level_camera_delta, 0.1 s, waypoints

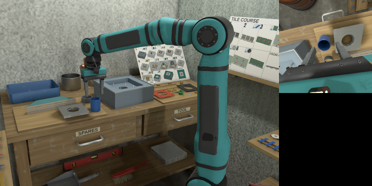R -208 409 1128, 0 100 0, -85 0 -53, 66. Camera 517, 1 34 94, 100 -3 0

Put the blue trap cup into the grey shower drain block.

R504526506500500500500
